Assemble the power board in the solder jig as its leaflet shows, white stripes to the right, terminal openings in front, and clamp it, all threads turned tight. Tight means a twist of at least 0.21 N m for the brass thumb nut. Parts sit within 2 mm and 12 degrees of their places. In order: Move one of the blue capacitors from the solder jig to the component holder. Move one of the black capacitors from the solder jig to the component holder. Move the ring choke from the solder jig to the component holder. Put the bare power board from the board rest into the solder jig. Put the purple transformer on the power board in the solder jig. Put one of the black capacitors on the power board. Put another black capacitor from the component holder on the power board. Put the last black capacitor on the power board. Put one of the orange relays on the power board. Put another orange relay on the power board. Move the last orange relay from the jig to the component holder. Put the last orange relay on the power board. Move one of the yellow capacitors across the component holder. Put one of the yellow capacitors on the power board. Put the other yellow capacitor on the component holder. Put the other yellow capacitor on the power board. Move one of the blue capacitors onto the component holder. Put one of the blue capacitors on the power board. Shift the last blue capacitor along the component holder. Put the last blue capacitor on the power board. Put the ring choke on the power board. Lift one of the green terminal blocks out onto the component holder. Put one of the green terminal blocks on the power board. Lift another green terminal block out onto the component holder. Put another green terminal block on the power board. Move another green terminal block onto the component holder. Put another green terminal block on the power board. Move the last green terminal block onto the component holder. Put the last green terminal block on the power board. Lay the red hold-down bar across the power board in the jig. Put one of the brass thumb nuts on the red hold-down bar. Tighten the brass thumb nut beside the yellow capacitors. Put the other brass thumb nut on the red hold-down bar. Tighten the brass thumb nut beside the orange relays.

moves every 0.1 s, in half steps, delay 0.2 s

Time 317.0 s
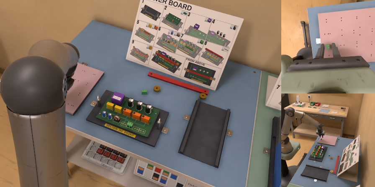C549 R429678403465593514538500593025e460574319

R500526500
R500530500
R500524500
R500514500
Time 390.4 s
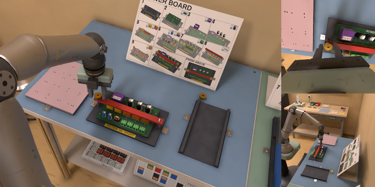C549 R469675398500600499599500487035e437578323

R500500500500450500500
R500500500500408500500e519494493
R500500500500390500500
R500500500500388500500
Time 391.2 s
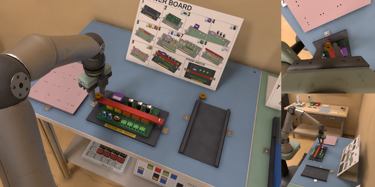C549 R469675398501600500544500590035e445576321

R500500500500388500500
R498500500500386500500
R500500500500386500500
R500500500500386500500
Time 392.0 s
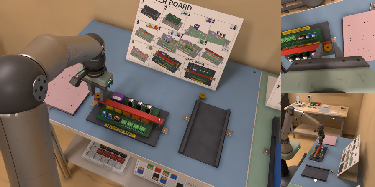C549 R468675398500600500404500527035e452574319

R500500500500388500500
R500500500500386500500
R500500500500386500500
R500500500500386500500
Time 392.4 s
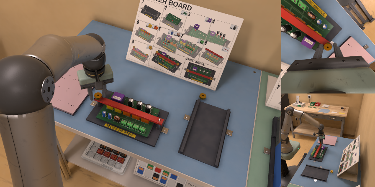C549 R469675398500600501411500454035e455574319

R500500500500388500500
R500500500500388500500
R500500500500386500500
R500500500500394500500
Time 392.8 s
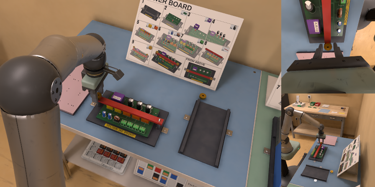C549 R469675398499600500489500401035e458574319

R500500500500434500500e498500498
hold
hold
hold
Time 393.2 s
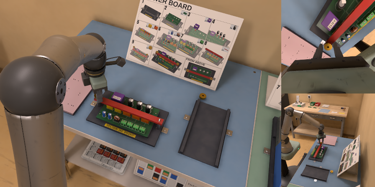C549 R468675398499600500540500408035e459574319

R502500500500500500465
hold
R500500500
hold
R500500500500508500500
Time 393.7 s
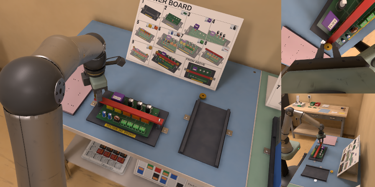C549 R469675398499600500539500408026e459574319

R500500500500546500500
R500500500500586500500
R500500500500602500500
R500500500500606500500
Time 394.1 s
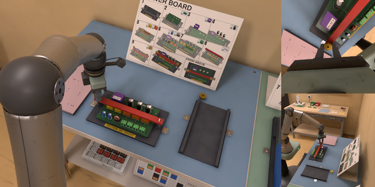C549 R469675398499600500525500403026e459574319

R500500500500606500500
R500500498500606500500
R500500498500606500500
R498500498500606500500
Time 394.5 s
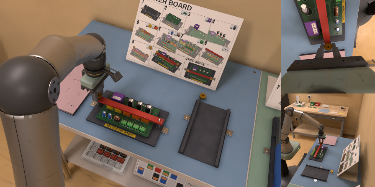C549 R469675398499600500440500420026e456574319

R498500498500606500500
R498500498500606500500
R498500498500606500500
R498500498500606500500e480502505
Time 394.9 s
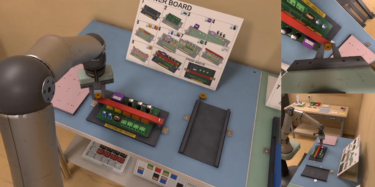C549 R469675398500600501402500479026e455574319

R498500498500606500500
R498500498500606500500
R498500498500606502500
R498500500500606502500
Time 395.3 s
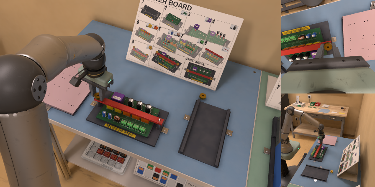C549 R469675398501600501424500565026e450575319

R498500500500606502500
R498500500500606500500
R498500500500606500500
R498500500500606500500
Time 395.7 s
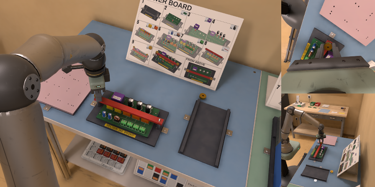C549 R469675398501600500495500600026e447575320

R498500500500606500500e475506506
R498500500500606500500
R498500500500606500500
R498500500500606500500
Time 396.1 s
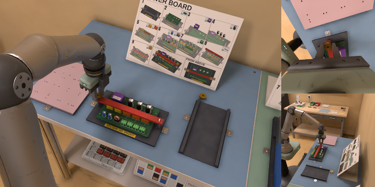C549 R469675398501600499570500572026e442576321

R498500500500606500500
R498500500500598500500
R498500500500560500500
R500500500500522500500
